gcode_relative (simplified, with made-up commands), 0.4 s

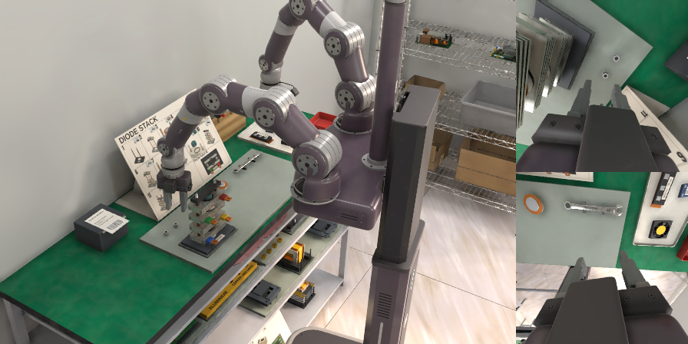R 387 -309 202, 1 -1 -100, 9 -100 1, 63. L 524 130 100, 0 0 -100, 99 15 0, 39. Base. Camera -354 1568 1324, 32 -77 -55, -92 -39 0

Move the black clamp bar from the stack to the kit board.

T2 G91 G1 X-34.8 Y2.0 Z90.3 A-0.1 B0.1 C-7.8 S38.9
